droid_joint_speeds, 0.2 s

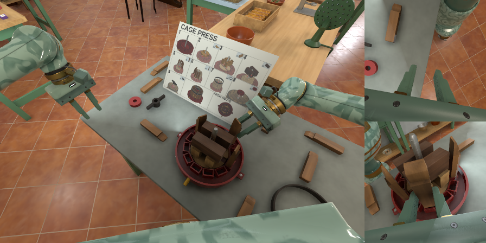R joints 55 61 -74 88 -71 82 -124, 395 -235 115, -22 81 -55, 97 26 -1, 29. L joints 75 42 -71 82 129 -116 121, 497 237 172, -19 -19 -96, -69 72 -1, 35. Torso joints 386. Base. Camera 122 -10 592, 57 -8 -82, -13 -99 0

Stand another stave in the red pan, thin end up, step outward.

[-0.08, -0.07, -0.02, -0.11, 0.00, -0.04, -0.09, 1.00, 0.00, 0.00, 0.00, -0.01, 0.00, 0.00, 0.00, 0.68, 0.000, 0.000, 0.000, 0.00]
